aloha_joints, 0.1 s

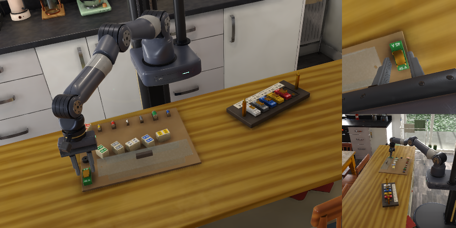R joints 38 80 16 5 75 -35, 641 -422 46, 17 -1 -99, -6 -100 0, 36. Torso joints 548. Base. Camera 1523 -341 823, -79 20 -58, 30 95 -9
[0.657, 1.398, 0.288, 0.096, 1.312, -0.611, 0.33, 0.548, 0.000, 0.000, 0.000]

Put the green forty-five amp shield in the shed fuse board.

[0.658, 1.400, 0.319, 0.099, 1.270, -0.617, 0.33, 0.548, 0.000, 0.000, 0.000]
